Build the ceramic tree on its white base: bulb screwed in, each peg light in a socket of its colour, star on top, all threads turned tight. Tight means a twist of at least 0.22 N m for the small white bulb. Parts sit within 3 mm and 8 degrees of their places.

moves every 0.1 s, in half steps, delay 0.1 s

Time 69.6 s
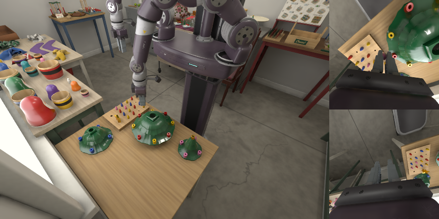C545 R433596475500600500567500426022e459474467 L471632393499600500504500400012e499511394

L580466434501522498500
L580468434499522498500
L582472432498522499500
L584476433500522500500
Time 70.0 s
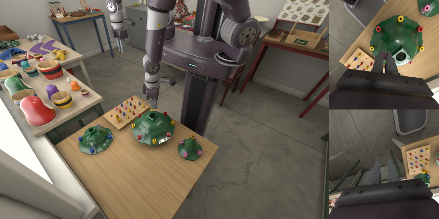C545 R432596475500600500567500426022e459474467 L488625378499600500488500401012e507501383

L585480431501522498500
L585484431499524498500
L583490430498524499500
Re498500499 L583496430501522498500e555494439
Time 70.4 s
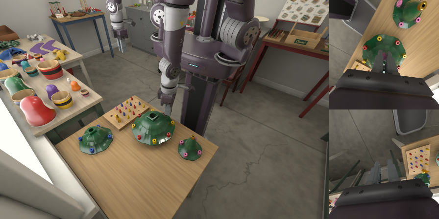C545 R432596475500600500567500426022e459474468 L505622364499600500472499404012e517496370

L583500430501522498500e567500442
Re503502497 L583502428500524500500e572504446
L583506430500524500500
L581512430500522500500
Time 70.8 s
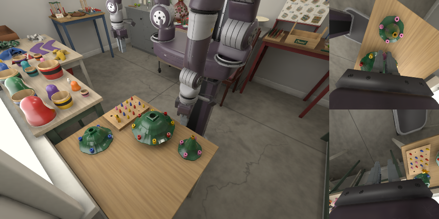C545 R432596475500600500567500426022e459475467 L523623348500600500456500410012e530497357

L575532434500520500500
L565552442500518500500
L544570457500514500500e533570451
L527582472500508500500e510582451
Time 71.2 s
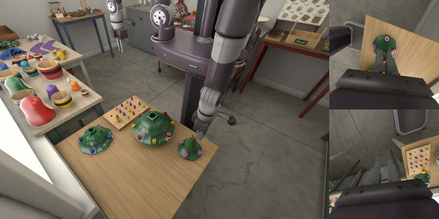C545 R433596474500600500567500426022e459474468 L536634337500600501445501417012e539508341

L513572485498504499500
L504552495
L500526500
hold
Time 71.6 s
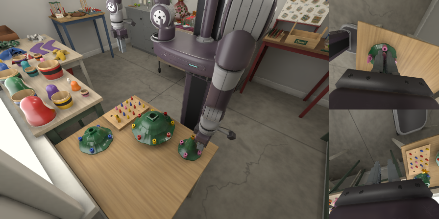C545 R432596474500600500567500426022e459474468 L538646335500600500443500418012e539519337

hold
L503500503
hold
L502500501
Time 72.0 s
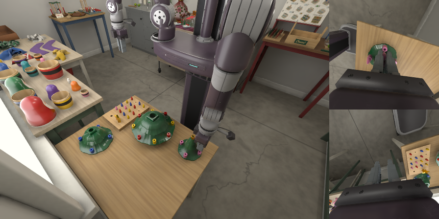C545 R433596474500600500567500426022e459474468 L538646335500600500443500418012e539519337

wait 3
L502500501
L502506499
L501510496
L501510496
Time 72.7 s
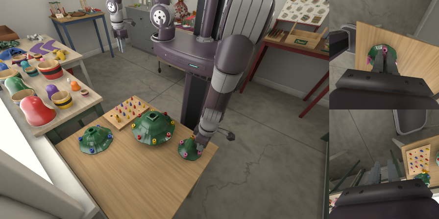C545 R433596474500600500567500426022e459474468 L538647335500600500443500418012e539521336

L501508496
L502510501
L501510502
L502510501
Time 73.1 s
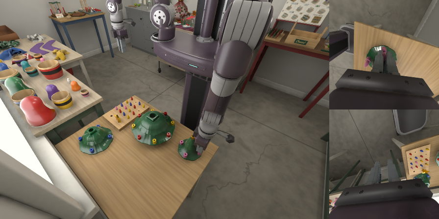C545 R433596474500600500567500426022e459474468 L538649334500600500443500418012e539522336

L502510501
L502510501
L500510500
L500510500
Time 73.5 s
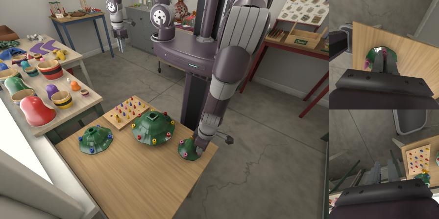C545 R433596474500600500567500426022e459474468 L538652334500600500443500418012e538525335

L502508501500500500510
L502504501
L502498501
hold
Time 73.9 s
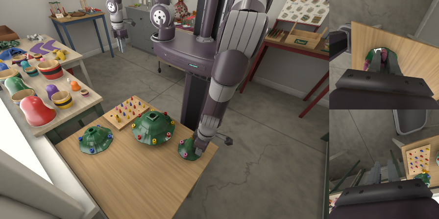C545 R432596474500600500567500426022e459474468 L538653334500600500443500418022e538527335

hold
hold
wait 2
R508510481 L500478500
R512524460500498500500 L504456501
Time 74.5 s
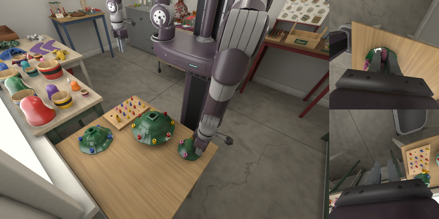C545 R433596474500600500567500426022e458475467 L538652334500600500443500418022e539524335

R517538436499496502500 L524436503
R522548419499496502500e468532451 L547422503e524460505
R526552410498494501500 L565420504
R528552404498494499500 L577422506
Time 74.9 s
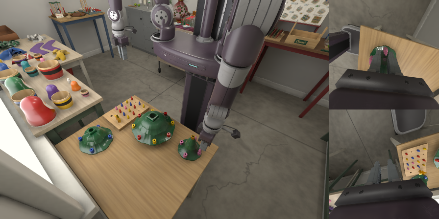C545 R436604462500600501568500427022e453479460 L542640335500600500443500418022e543514336

R527552406500496500500 L583424508
R525552407499496502500 L583428509500500500500
R523550407498494501500 L581428509
R522548409e553554438 L581430509e570434523
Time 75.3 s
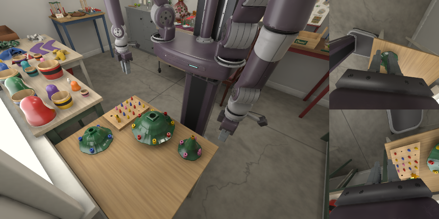C545 R442618439500600501571501430022e446492438 L562622336500600499443499418022e565494344

R520540425496496501500e555546455 L567440505e557444510
R515530440498496501500 L555454504
R510526445 L547458503
R511532441498498499500 L549454504
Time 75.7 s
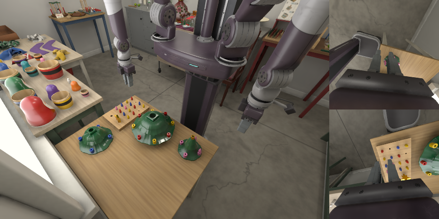C545 R447627424500600500573501432022e452501427 L575611337500600499443500418022e575483348

R515540425498496499500 L561442505
R521548412498494499500 L569438506
R523554407498494499500 L559450505
R520552416 L539468503502500501500
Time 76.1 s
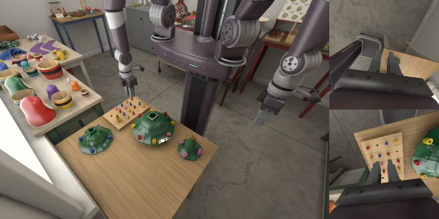C545 R451637408500600500575500434022e457512412 L588599338500600499443499417022e581475360

R512544439498498501500 L518484503
R504530464498498501500
R499514483
hold
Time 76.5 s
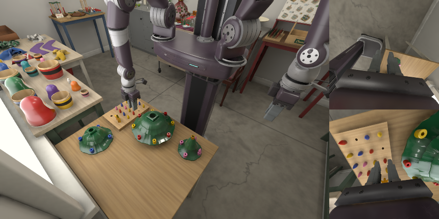C545 R453646398500600500576500435022e458519405 L591596338500600500443500418022e582474362

hold
hold
hold
hold
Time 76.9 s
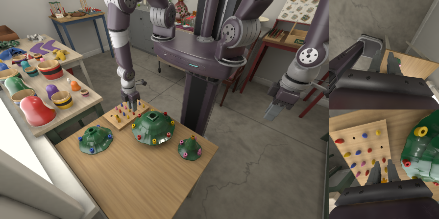C545 R453646397500600500576500435022e459520405 L592596338500600500443500418022e582474362

hold
R498498499 L499498504
hold
hold
hold
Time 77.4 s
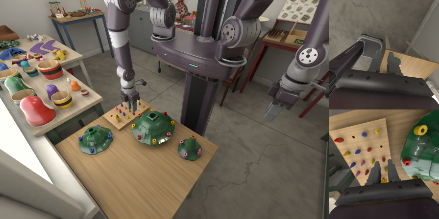C545 R453646396500600500576500435022e458519405 L591596338500600500443500418022e582474362

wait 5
R501500504
hold
hold
hold
R501516502
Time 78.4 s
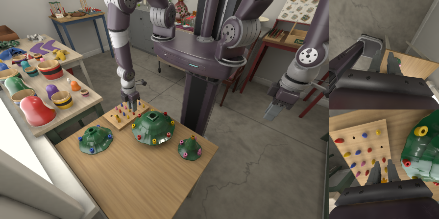C545 R453646397500600500576500435022e458520405 L591596338500600500443500418022e582474362

R501534504
R499542504
R499536502500500500500
R499522502
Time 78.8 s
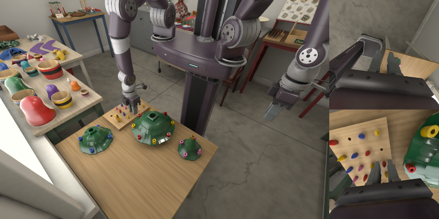C545 R453654397500600500576500435022e458528405 L591596338500600500443500418022e582474362

R499508502
hold
hold
R500500500500500500487
hold
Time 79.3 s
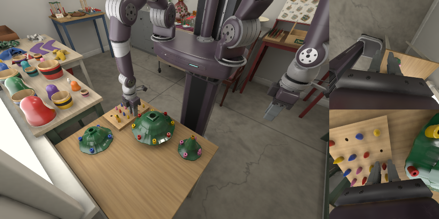C545 R453656397500600500576500435022e458529404 L591596338500600500443500418022e582474362

hold
hold
hold
hold
R501476502
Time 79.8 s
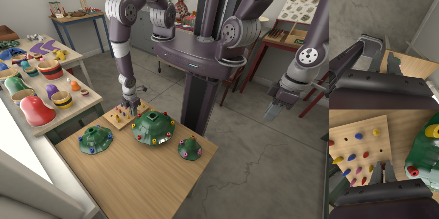C545 R453656397500600500576500435012e458529404 L591596338500600500443500418022e582474362

R502452499
R509438476
R516434453e510436451 Le499500502
R518448445500498500500e512450443 Le499500504
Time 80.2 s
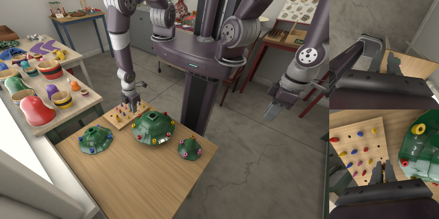C545 R454646393500600500576500435012e459521402 L591596338500600500443500418022e582474362

R517472449
R516486453
R515486456 L499498504
R516484446
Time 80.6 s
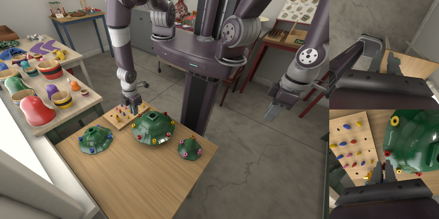C545 R458640382500600500577500436012e462513393 L591596338500600500443500418022e581474362

R524484424
R530482403500498500500
R535484396
R532490405
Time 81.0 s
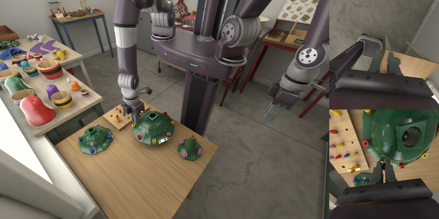C545 R463637364499600500577501437012e470513388 L591596338500600500443500418022e581474362

R522500431
R514506460
R505504483
hold
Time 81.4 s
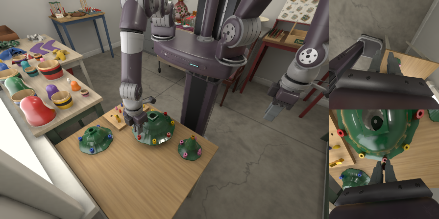C545 R468637351500600501577501437012e476518384 L591596338500600500443500418022e581474362

hold
hold
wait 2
R501502504
R501506502
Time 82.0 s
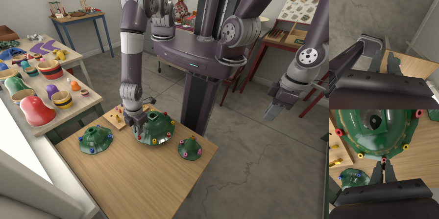C545 R468637350500600500577500437012e476519384 L591596338500600500443500418022e581474362

R501510502
R499510502
R499510502
R499510502
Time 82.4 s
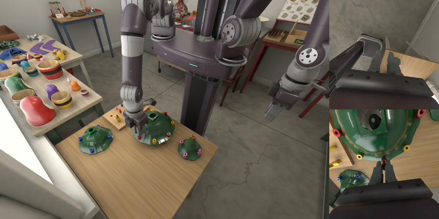C545 R468640350500600500577500437012e476521383 L591596338500600500443500418022e581474362

R499510504
R499510504
R499510502
R501510502
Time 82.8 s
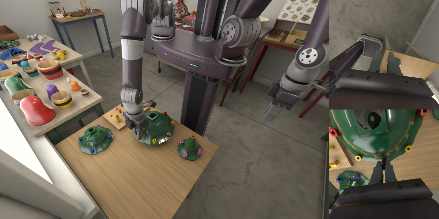C545 R468642350500600500577500437012e476523383 L591596338500600500443500418022e581474362

R501508502
R501506502500500500510
hold
hold
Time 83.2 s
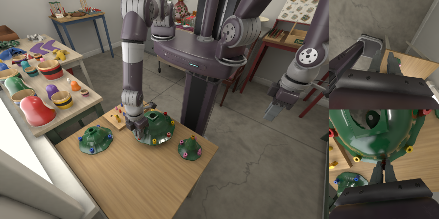C545 R468644350500600500577500437012e476525383 L591596338500600500443500418022e581474362

hold
hold
hold
hold
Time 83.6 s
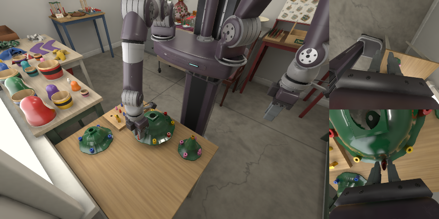C545 R468644350500600500577500437022e476525383 L591596338500600500443500418022e581474362

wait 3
R499480502
R499460504
R494440513500496500500
R486432525500494500500
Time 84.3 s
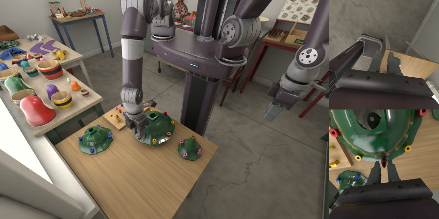C545 R468640350500600500577500437022e476521383 L591596338500600500443500418022e581474362

R473452550500488500500
R460484574500482500500
R455512585500480500500
R455528583502480501500
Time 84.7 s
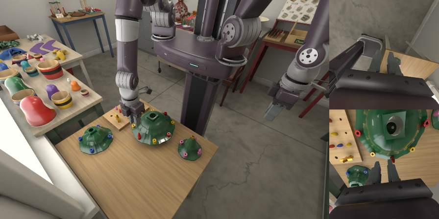C545 R463631360500600499583500444022e472510389 L591596338500600500443500418022e581474362

R455536583502482501500
R455540583500482500500
R458540579500482500500
R462540572502482501500
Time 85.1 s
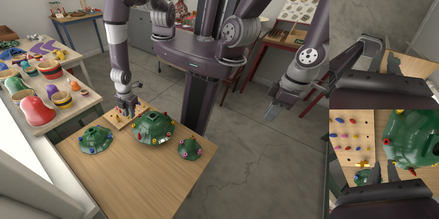C545 R452639379500600500591499458022e458514394 L591596338500600500443500418022e581474362

R472536554500486500500
R484530535499492502500e468526501 Le499500502
R493516517e483514495 Le499500504
R498504506500500500500e494504498
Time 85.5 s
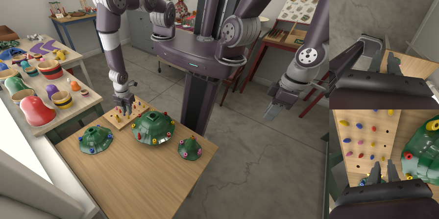C545 R447646389500600500594500466022e451519396 L591596338500600500443500418022e581474362

Re500500500
hold
hold
hold
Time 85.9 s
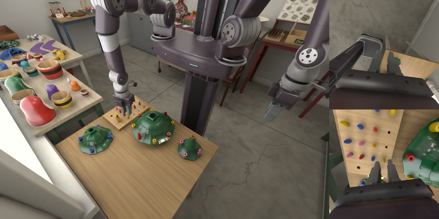C545 R447647389500600500594500466022e451519396 L591596338500600500443500418022e581475363

hold
hold
R499516502
R499534502
R499540502
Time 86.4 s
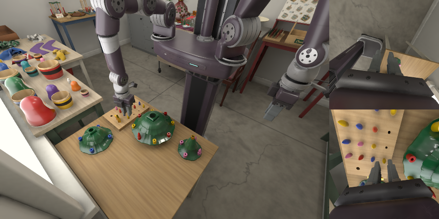C545 R446650389500600500594500466022e450523395 L591596338500600500443500418022e581475363

R499536502
R499522502
R499508502
hold
